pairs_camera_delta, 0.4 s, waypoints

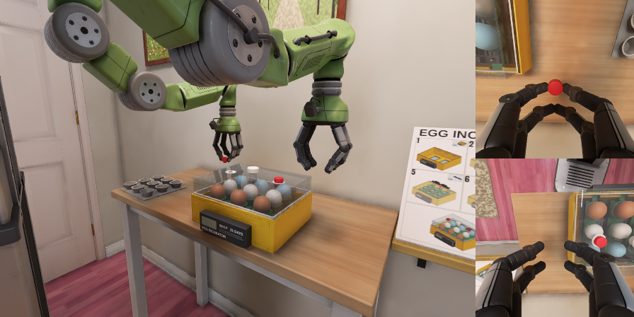R 188 13 545, 0 98 21, -79 -13 60, 30, tips 18 -23 146, 18 23 147, -18 23 147, -18 -23 147. L -35 -6 888, 0 97 22, -80 -13 59, 18, tips 18 17 146, 18 -16 146, -18 -6 142, -18 5 142. Base. Camera 320, 0 -98 -21

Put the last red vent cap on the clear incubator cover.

R: position x=+0 y=+0 z=+0 grip=-1 thumb thumb_x=+0 thumb_y=+0 thumb_z=+0 index index_x=+0 index_y=+0 index_z=+0 middle middle_x=+0 middle_y=-1 middle_z=+0 ring ring_x=+0 ring_y=+0 ring_z=+0 | L: position x=+16 y=-17 z=-121 rotation rx=-0.6 ry=+0.0 rz=+0.3 grip=-15 thumb thumb_x=+0 thumb_y=-16 thumb_z=-7 index index_x=+0 index_y=+24 index_z=-10 middle middle_x=+0 middle_y=+11 middle_z=-5 ring ring_x=+0 ring_y=-11 ring_z=-5 | base forward=+0 left=+0 turn_left=+0.0
